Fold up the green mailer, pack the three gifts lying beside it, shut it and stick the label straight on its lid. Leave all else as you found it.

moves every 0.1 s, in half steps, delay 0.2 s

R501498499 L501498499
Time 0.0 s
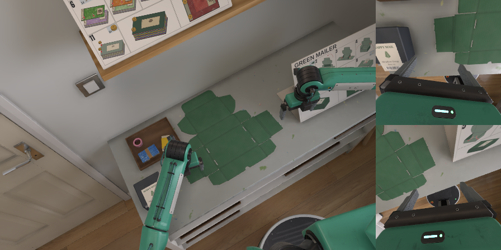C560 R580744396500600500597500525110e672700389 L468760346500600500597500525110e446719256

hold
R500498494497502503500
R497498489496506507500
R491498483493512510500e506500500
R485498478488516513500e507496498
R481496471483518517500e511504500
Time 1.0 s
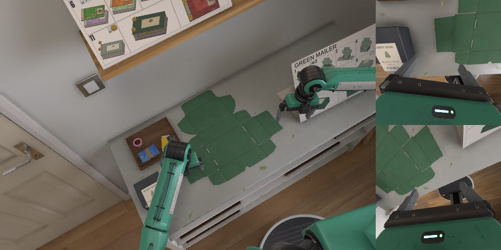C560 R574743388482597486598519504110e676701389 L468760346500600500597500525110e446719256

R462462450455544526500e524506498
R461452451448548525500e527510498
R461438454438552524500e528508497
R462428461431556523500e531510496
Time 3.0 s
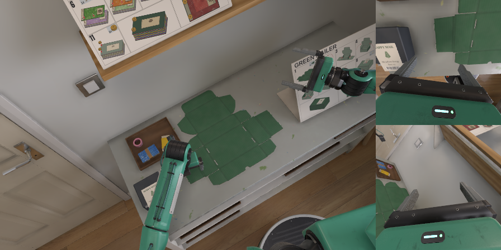C560 R568692417412502548530425559110e708704381 L468760346500600500597500525110e446719256

R565586507411546498500
R568588484415546493500
R570584467420544488500
R571576449426542485500
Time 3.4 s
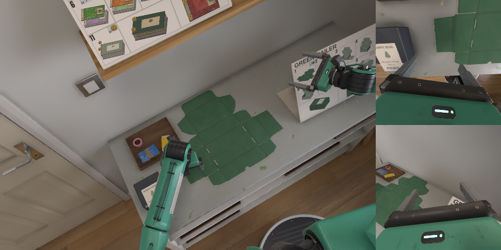C560 R582711422433542561557476579110e710703380 L468760346500600500597500525110e446719256

R571568438433538480500
R572558430437534479500
R569544428444532477500
R566532425450528474500e497498500
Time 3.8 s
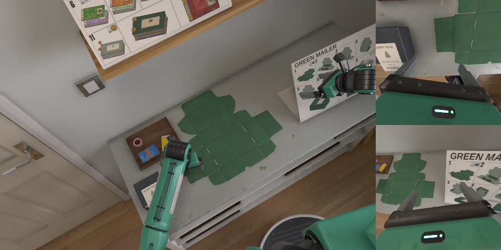C560 R597727411457578545578508562110e712702379 L468760346500600500597500525110e446719256

R563522428454524473500e494502503
R558514434461520474500e499500501
R555506439467518477500e500498500
R553498448474514478500e500502500
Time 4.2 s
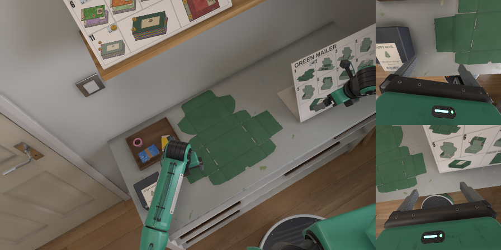C560 R611734395481596519591511540110e712701378 L468760346500600500597500525110e446719256

R546494461481510482500e501510501
R539492474487508488500e506512500
R531492485491506492500e506512500
R522492491497504494500e501512501
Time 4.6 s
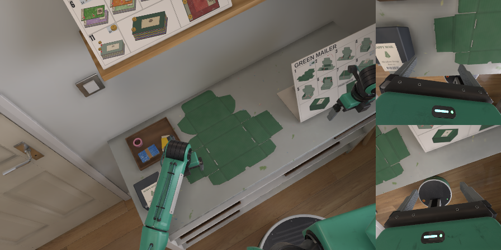C560 R622734385496600503596503529110e714703378 L468760346500600500597500525110e446719256

R514494494498502496500e500510503
hold
hold
hold
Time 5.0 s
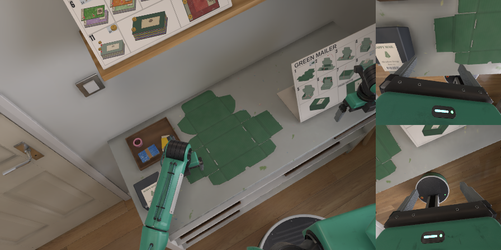C560 R626733383500600500597500526110e714704378 L468760346500600500597500525110e446719256

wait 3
R506498497
hold
hold
R501498499
hold
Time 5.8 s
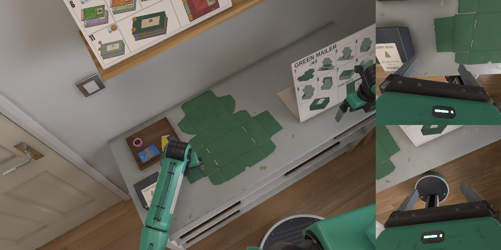C560 R626733383500600500597500526110e714704378 L468760346500600500597500525110e446719256

hold
R501494499 L504492498
R503484497e500488500 L504482498e499486504
R503472497e500474500 L501472499e500472503
R503464497e500466500 L501462499e500464503
R501458499e499464501 L501456499e500464506
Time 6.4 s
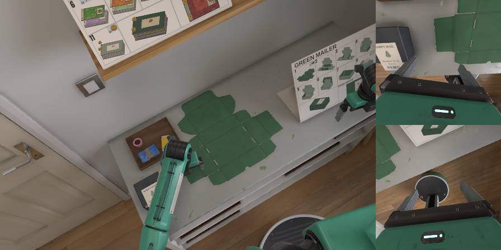C560 R626730383500600500597500526110e714701378 L468757346500600500597500525110e446716256

R503454500e499462501 L501452499e500464506
R503458500e499462501 L501458499e500462506
R501458499e499462501 L503458497e499460504
R501458499e499462501 L503456497e500458503
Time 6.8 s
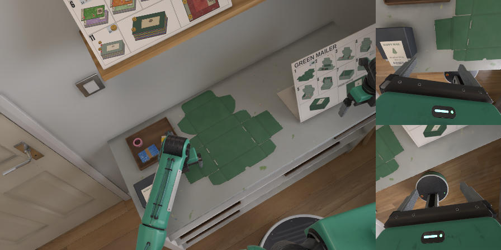C560 R626721383500600500597500526110e714692378 L468748346500600500597500525110e446708256

R503462497e500464500 L501460499e499460504
R503464497e500466500 L503464500e500464506
R501466499e499470501 L503466500e500468506
R501470499e499472501 L501468499e499468504
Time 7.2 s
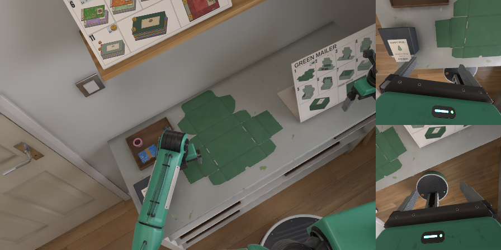C560 R626712383500600500597500526110e714684378 L468739346500600500597500525110e446699256

R501468499e501470501 L501466499e499466504
R504462498e501466501 L503462497e500464503
R504458498e500462500 L503458497e500460503
R503464497e500466500 L501462499e500464506
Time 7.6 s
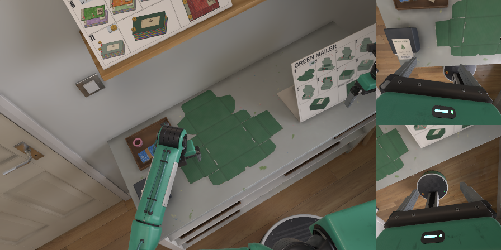C560 R626705383500600500597500526110e714677378 L468732346500600500597500525110e446692256

R501466499e499468501 L503462500e500468506
R501464499e499468501 L501464499e500466506
R501466499e499470501 L501466499e500466503
R503470497e499472501 L503468497e500470503
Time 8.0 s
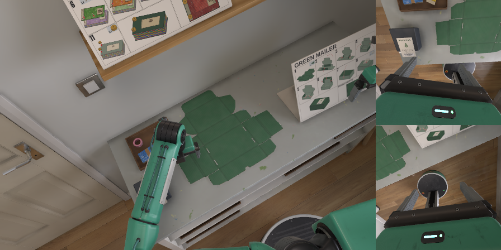C560 R626697383500600500597500526110e714669378 L468724346500600500597500525110e446684256

R503468497e499470501 L503466497e499468504
R501464499e501466501 L501464499e499464504
R501460499e500462500 L503460500e499460504
R503466497e500468500 L504464498e500466506
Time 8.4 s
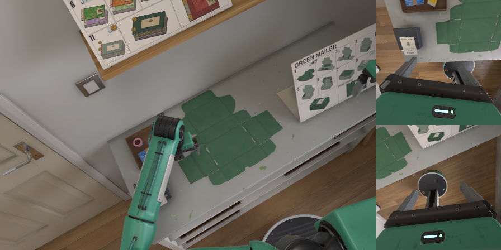C560 R626690383500600500597500526110e714662378 L468717346500600500597500525110e446677256

R504470498e500474503 L503468497e499472504
R503464500e500468503 L501464499e499464504
R501464499e501462501 L501464499e500456503
R503472497e503468500 L503470497e500462503
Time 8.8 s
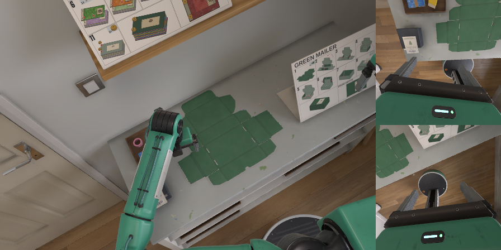C560 R626683383500600500597500526110e714654378 L468710346500600500597500525110e446669256

R503482497e501482501 L503480497e500478503
hold
hold
hold
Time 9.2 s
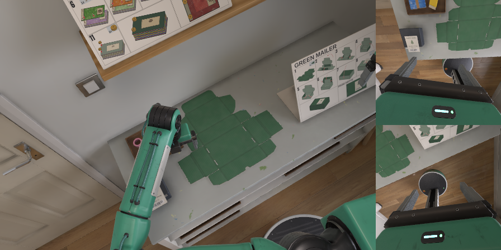C560 R626678383500600500597500526110e714649378 L468704346500600500597500525110e446664256

hold
hold
B500501501
B498509511
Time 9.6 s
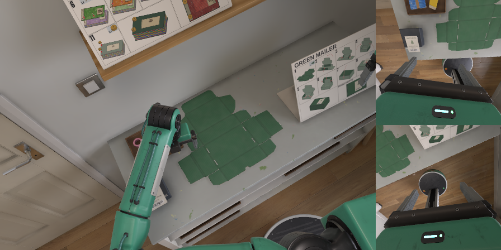C560 R626678383500600500597500526110e714649378 L468705346500600500597500525110e446664256

B495523528
B492536543
B490544552
B490545555
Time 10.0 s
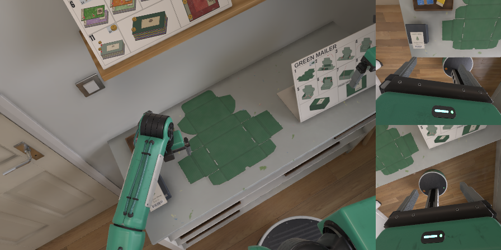C560 R610678381500600500594501533110e697649381 L455704331499600500595501532110e438664239

B491539548
B494527533
B498511515
hold
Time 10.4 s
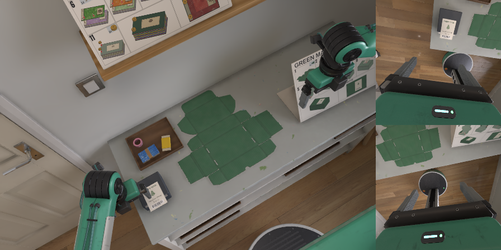C560 R575677369501600501589499546110e665649384 L428705298501600501589499545110e428664207

hold
hold
hold
hold
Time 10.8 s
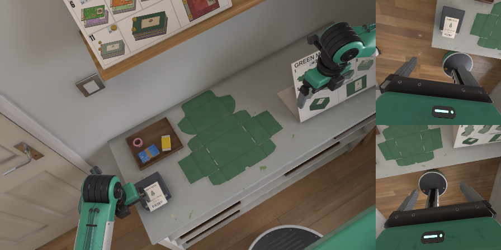C560 R577678371500600500589500547110e663649384 L431704300499600500589501546110e428664206

hold
hold
hold
hold
